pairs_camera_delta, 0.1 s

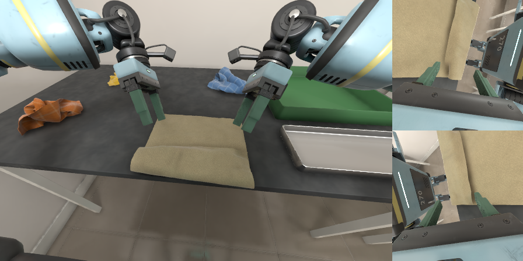R 110 -17 311, -39 90 20, 8 -19 98, 78. L -104 -33 328, 29 94 16, -8 19 -98, 80. Base. Head 6 46. Camera 315, 0 -70 -72

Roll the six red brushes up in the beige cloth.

R: position x=-6 y=-2 z=+0 rotation rx=+8.5 ry=+0.7 rz=-0.7 grip=+3 | L: position x=+6 y=-2 z=-1 rotation rx=+8.5 ry=+0.7 rz=-0.7 | base forward=+0 left=+0 turn_left=+0.0
